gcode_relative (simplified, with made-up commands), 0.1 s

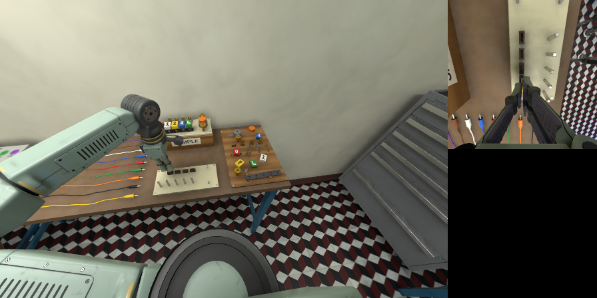R 598 165 57, 0 1 -100, -100 -3 0, 1. Base. Head -7 47. Camera 235 -9 517, 68 -8 -73, -12 -99 0

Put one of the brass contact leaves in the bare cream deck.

G91 G1 X1.0 Y-0.1 Z-1.6 A0.0 B0.0 C0.0 S0.0
